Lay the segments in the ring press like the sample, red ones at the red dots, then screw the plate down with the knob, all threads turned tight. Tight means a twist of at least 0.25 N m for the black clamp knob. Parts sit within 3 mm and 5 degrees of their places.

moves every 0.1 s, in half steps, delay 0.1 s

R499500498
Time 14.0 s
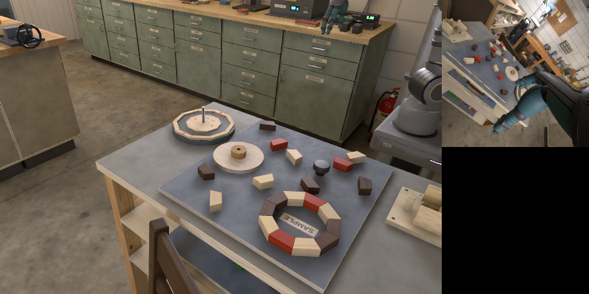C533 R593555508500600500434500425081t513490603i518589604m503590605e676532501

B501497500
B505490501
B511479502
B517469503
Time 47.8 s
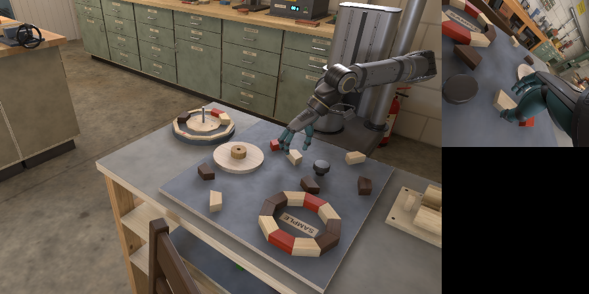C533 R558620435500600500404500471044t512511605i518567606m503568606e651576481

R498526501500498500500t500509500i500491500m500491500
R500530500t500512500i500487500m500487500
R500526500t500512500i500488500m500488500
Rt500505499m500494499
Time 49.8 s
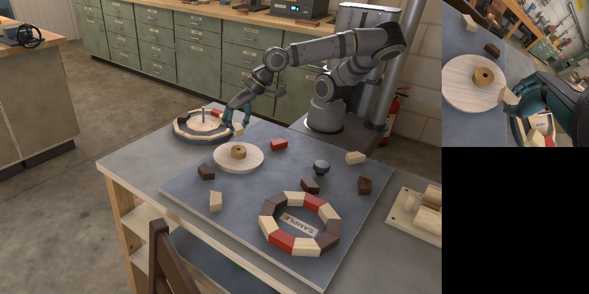C533 R515614456500600500404500471023t512521604i517556606m503557605e616555474

R357498571499502503500e365500508
R359498570e365516505
R361502569e367530504
R367510565
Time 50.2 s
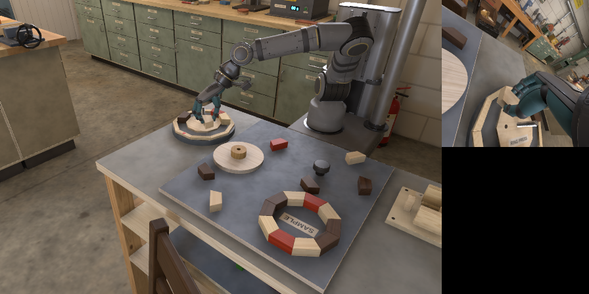C533 R492614467500600500404500472023t512521604i517556606m503557605e594554475

R382520557500502500500
R418534539
R454544522
R481536508
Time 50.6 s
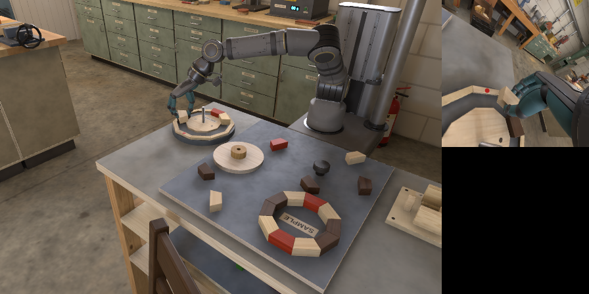C533 R473616476500600501404500473023t512521604i517556606m503557605e575560477

R494522502
hold
hold
hold
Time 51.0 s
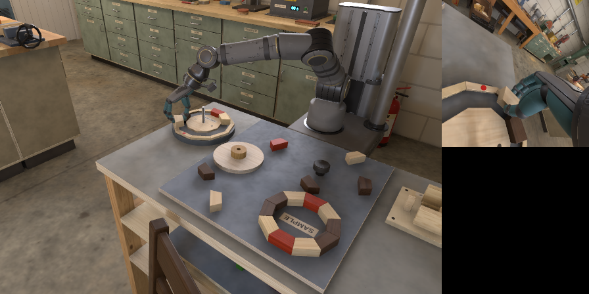C533 R471620477500600501404500473023t512521604i517556606m503557605e572562477

hold
hold
hold
R502500499
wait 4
R504500502498498501500
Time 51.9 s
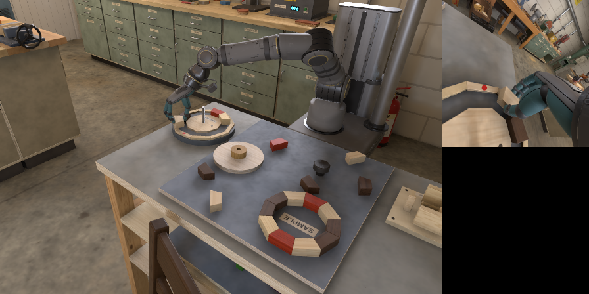C533 R471620477500600501404500473023t512521604i517556606m503557605e573562477

R509500503
R512500504
R515502504500498500500
R512504504
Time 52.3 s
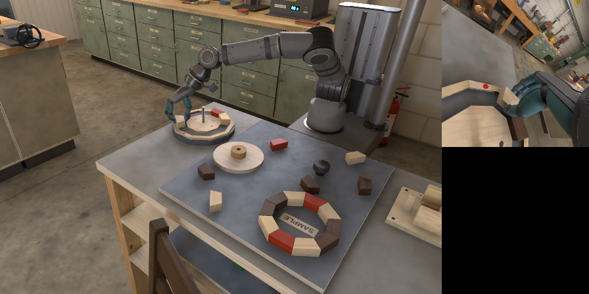C533 R472620477499600500404499472023t512521604i517556606m503557605e574561478

R507506503
R504510502
R500514500
R500512500
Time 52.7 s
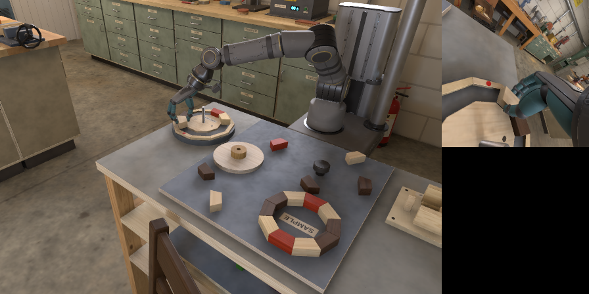C533 R474621478499600500404499472023t512521604i517556606m503557605e575560478

hold
R500504500t501518494
hold
hold
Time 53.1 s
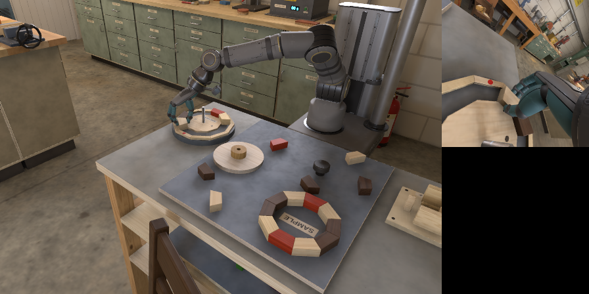C533 R474623478499600500404499472023t512521604i517556606m503557605e574560478

Rt501522493i500484494m500493498
Rt503534485i499476489m500488495e498494511
Rt505540479i499471486m500486494e497484524
R500500500i495473487e496476537
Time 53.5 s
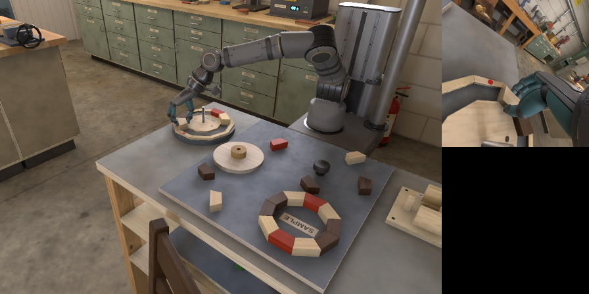C533 R474623478499600500404499472022t512521604i521555605m503556605e574560478

Rt502529489i495482493m501491497e496474539
Rt501507499i501495499m501498500
R500502500t501499500i503500500m501500500
Rt500498500i502501500m500501500e499492513
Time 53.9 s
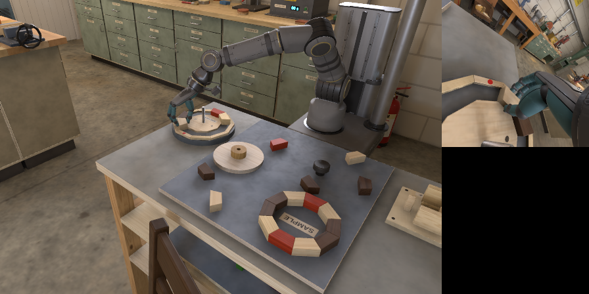C533 R474623478499600500404499472023t512521604i522556606m503557605e574556484

R500500500t500498500i501501500m500502500
R500496500t500498500i501502500m500502500
R502488499t500494500i499508500m500507500
R506468498500496500500t500492500i497511500m500509500
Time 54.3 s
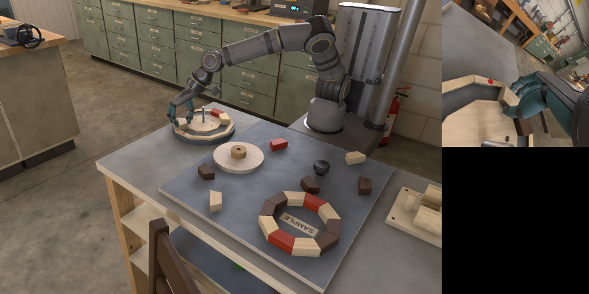C533 R474623478499600500404499472028t512518604i524558606m503559606e574555485

R522452492500490500500i496508500
R565452477500474500500t501497500i496503500
R608462462500460500500
R640480453499450498500
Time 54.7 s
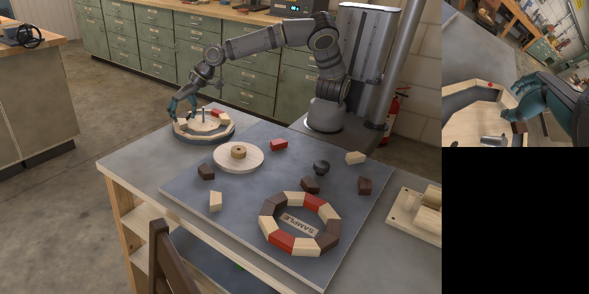C533 R477617477499600500406499467044t512511604i520568606m503568606e577552487

R654492448499444498500
R660498446501442497500i499500500
R661502445501442497500
R663502444501442497500
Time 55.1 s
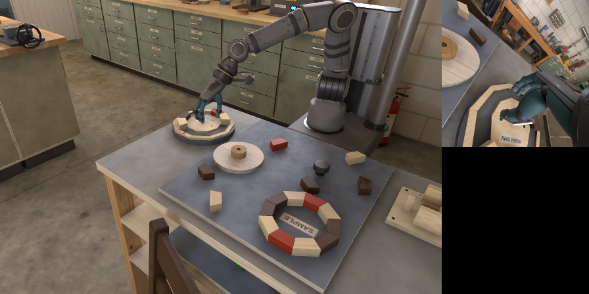C533 R500615469499600499418499442045t513511604i518568606m503568606e592542502

R661502445499442498500
R661500445500442500500
R661498445500442500500
R661498445502442499500
